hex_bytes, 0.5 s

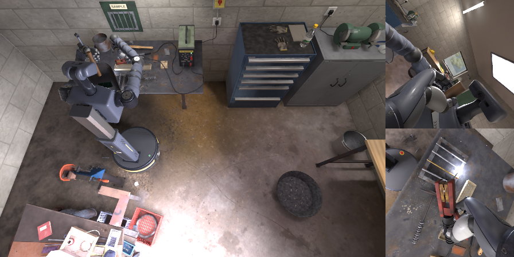R -608 1277 1263, 63 77 -10, -76 64 11, 23, tips 15 27 125, 21 65 126, 4 65 125, -12 59 121, -27 60 109. L -718 957 982, 18 -24 -95, -98 0 -18, 21, tips 15 -28 124, 21 -65 125, 4 -65 125, -14 -64 122, -28 -61 108. Base. Camera 2280, -1 91 41, 100 1 0

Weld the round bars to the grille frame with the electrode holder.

80682780B800800800EAF800800800800800800800800800800800800800800800800800800800800800EEF800800800800800800800800800800800800800800800800800800
